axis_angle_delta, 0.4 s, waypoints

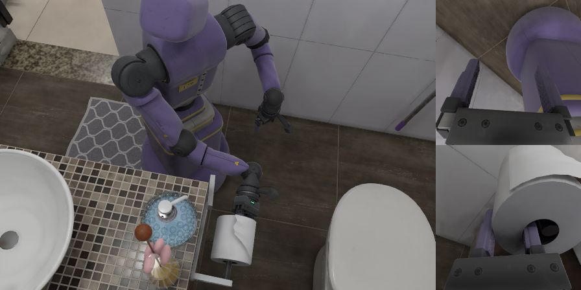R 524 -113 279, 71 -71 -1, -50 -50 71, 29. L 226 236 104, 0 0 -100, 0 -100 0, 68. Camera 632 -315 1228, -34 28 -90, 57 82 4

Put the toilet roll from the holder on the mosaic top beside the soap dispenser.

right position: -9.1 8.9 0.5; rotation: 0.98 0.08 -0.17 0.3; gripper: 2.1
left position: 0.0 0.0 0.4; rotation: 0.26 -0.97 0.05 0.1
